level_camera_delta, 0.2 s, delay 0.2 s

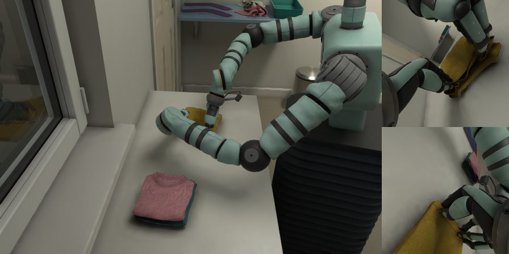R 69 713 974, -15 96 22, -31 16 -94, 0, tips 12 37 103, 16 44 105, 4 45 104. L -26 712 1007, -5 92 39, -31 36 -88, 0, tips 12 -31 105, 18 -42 105, 2 -39 105. Base. Camera 1542, 1 58 82, 100 -1 0

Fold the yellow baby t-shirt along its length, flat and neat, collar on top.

R499493495510500497500t503512495i500489495m500496498 L498492495506500498500t503477490i499515493m502507497 B500500500
